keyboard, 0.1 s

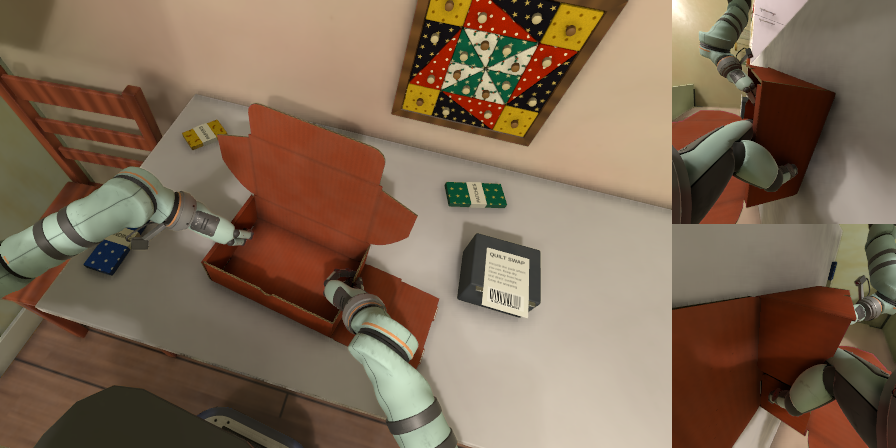R 69 630 284, 38 62 69, -91 10 41, 0, tips 13 31 104, 18 40 105, 3 40 104. L -152 627 374, 25 84 49, -90 2 43, 3, tips 13 -34 102, 16 -50 104, 4 -50 104. Base. Camera 659, 5 84 54, 100 -6 0

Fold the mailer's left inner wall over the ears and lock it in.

L> f3 x3 thumb -1 4 3 index 0 -3 1 middle 0 -3 1
